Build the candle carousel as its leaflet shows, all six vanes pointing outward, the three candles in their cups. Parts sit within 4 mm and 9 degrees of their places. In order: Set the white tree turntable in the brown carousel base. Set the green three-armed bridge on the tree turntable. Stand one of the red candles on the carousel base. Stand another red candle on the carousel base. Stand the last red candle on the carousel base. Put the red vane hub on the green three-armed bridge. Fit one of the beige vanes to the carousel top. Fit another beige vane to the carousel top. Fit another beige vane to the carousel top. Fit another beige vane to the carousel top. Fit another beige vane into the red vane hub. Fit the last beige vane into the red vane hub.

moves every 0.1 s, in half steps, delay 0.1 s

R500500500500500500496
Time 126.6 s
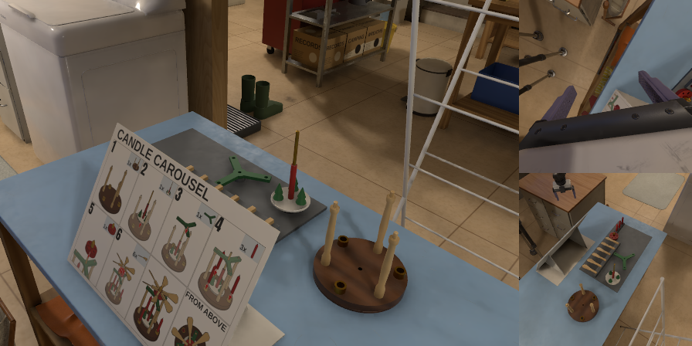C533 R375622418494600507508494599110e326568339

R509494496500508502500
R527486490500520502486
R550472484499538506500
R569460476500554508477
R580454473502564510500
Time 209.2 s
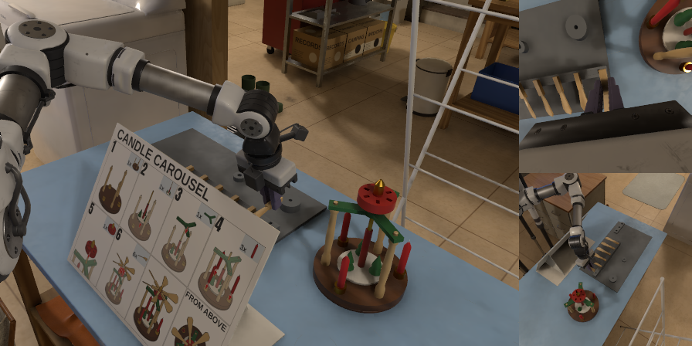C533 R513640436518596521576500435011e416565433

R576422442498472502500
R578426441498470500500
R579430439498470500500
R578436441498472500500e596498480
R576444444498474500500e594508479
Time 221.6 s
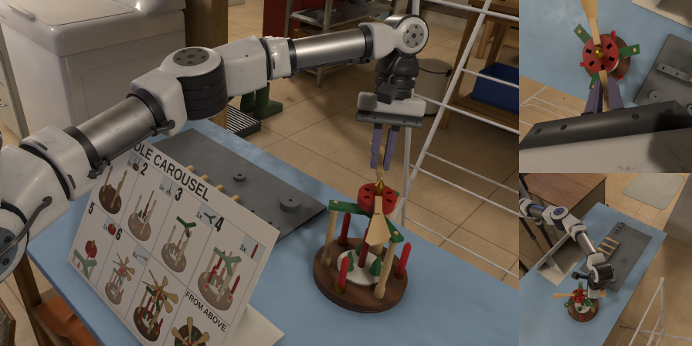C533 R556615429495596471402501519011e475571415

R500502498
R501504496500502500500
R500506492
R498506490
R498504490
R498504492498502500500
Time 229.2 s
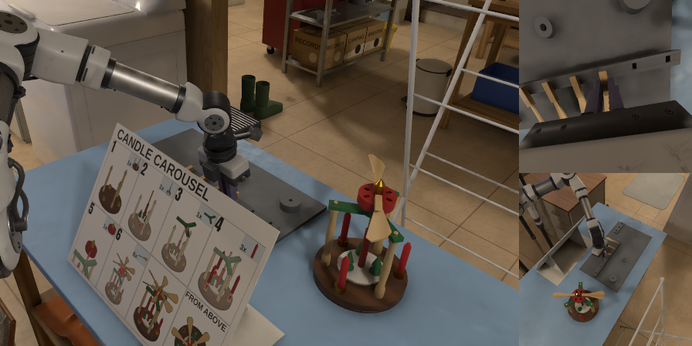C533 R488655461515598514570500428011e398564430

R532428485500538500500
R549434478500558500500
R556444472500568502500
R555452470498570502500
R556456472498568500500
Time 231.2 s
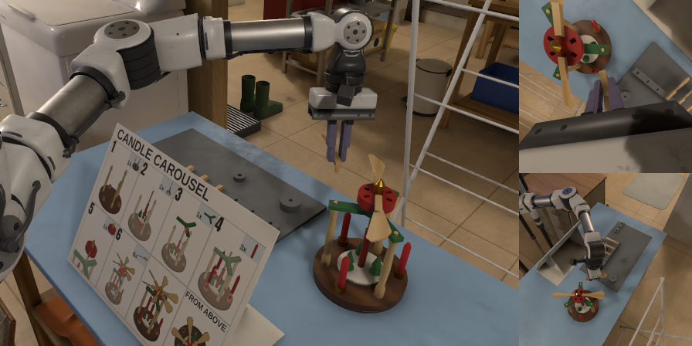C533 R540613433500598482400500504011e451566427

R550478475502568500500
R550478477502568500500
R550482477502568500500
R550484477502570500500
R552488477502570498500
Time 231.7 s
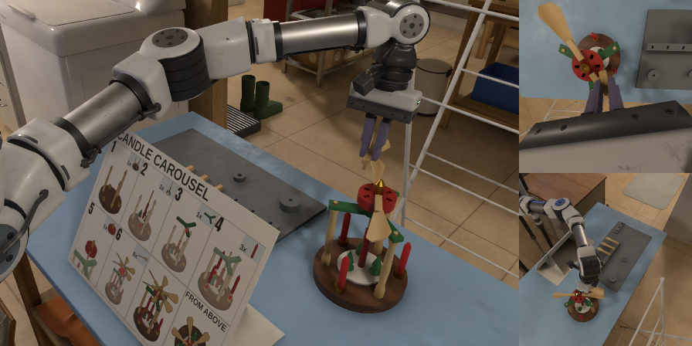C533 R553608427490599487421500562011e471565416

R552494477500568498500
R550508477502566500500
R547522478502562500500
R532536485502544500500
R517540494500522498500
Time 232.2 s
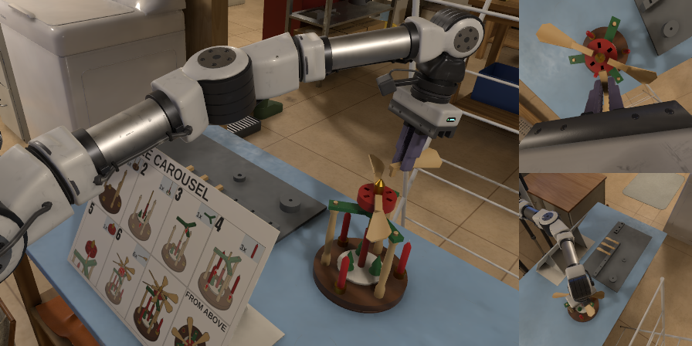C533 R565611421485599494465500594011e487567403

R506528501
hold
R500502498
hold
hold
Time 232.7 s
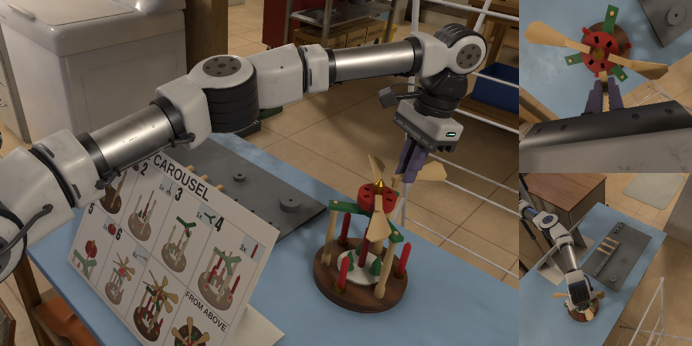C533 R566615421486599494468501595011e487569404

hold
R496502499
R493504497500502502500
R493506497
R493506497
R491506498
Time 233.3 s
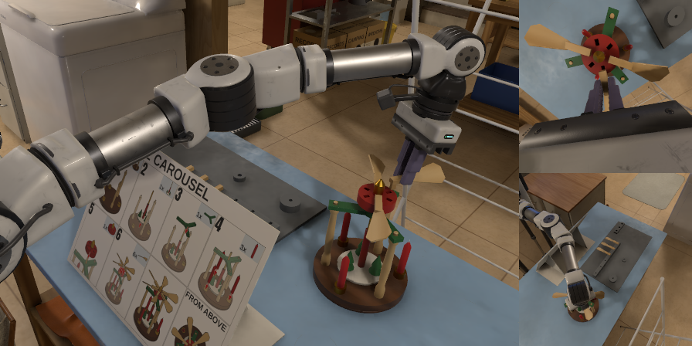C533 R565616420485599494468500595011e485569406

R493506497
R495508497
R500508498
R500510500
R500510500
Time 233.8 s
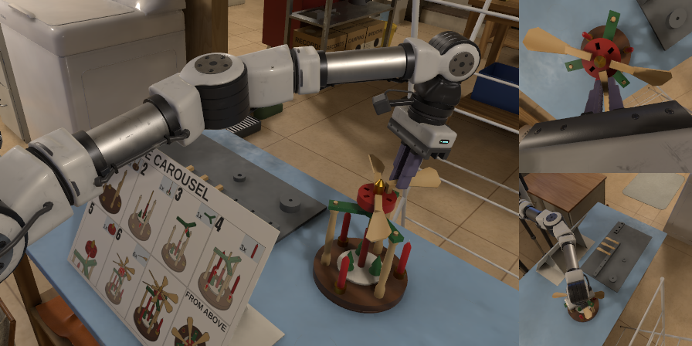C533 R563618420485599494468501595011e483570407

R500510500
R502508500
R502510500
R500510500
R500510500
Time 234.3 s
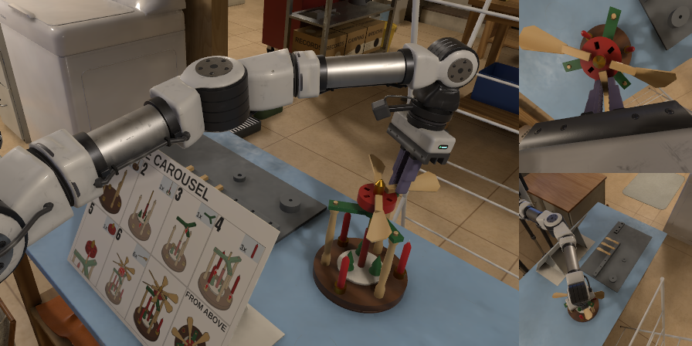C533 R564620420485599494468501595011e483571408

R500500500
hold
hold
hold
hold
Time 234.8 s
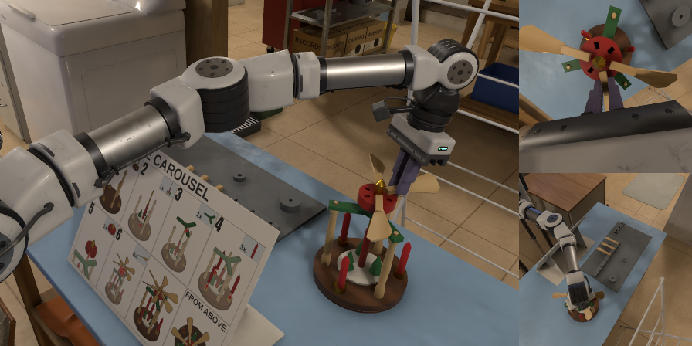C533 R563620420485599494468501595011e483571408

hold
R500500500500500500517
hold
hold
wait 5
R498476500
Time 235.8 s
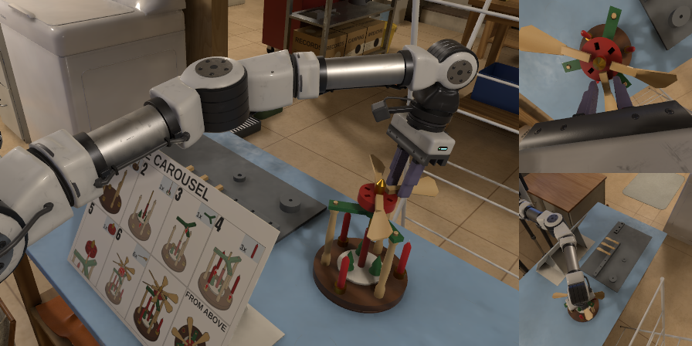C533 R563620420485599494468501595028e483571408

R495454503500494502500
R478444511500474502500
R459452521498450502500
R445472530498436500500
R443494530498432502500
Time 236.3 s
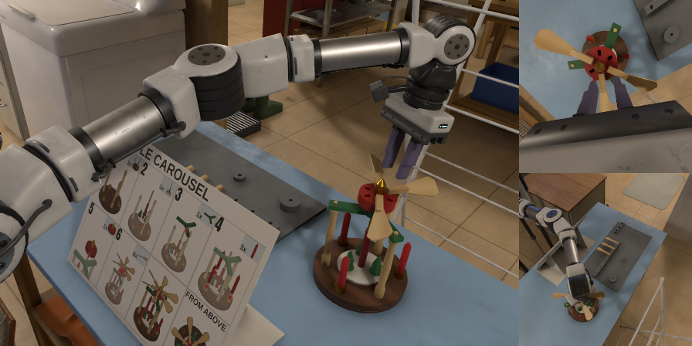C533 R558609423486599491446500584028e476566413

R442508528498432502500
R444514528496432503500
R443520530496432501500
R443524530496432501500
R445524530496430501500
